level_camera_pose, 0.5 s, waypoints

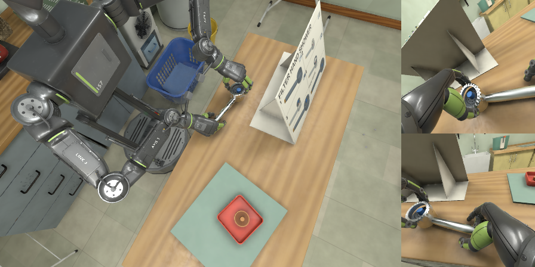R 4 768 336, 43 72 54, 78 0 -62, 29, tips 15 16 124, 15 77 126, 6 44 74, -10 40 66, -22 39 59. L 90 723 448, 22 97 -9, -91 23 33, 61, tips 15 -7 124, 24 -82 125, 6 -84 126, -10 -43 56, -22 -41 51. Base. Camera 783, -9 94 33, 100 9 0
R501692334543572554578500438029t500500500i500500500m500500500r500500500l500500500 L523681362522597491409523533061t500500500i500500500m500500500r500500500l500500500 B500500500

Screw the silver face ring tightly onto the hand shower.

R501692334543571555578500438029m500499500r500501499l500500499 L524683362500600499406501534047t502461492i499519498m500518496r500501500l501501501
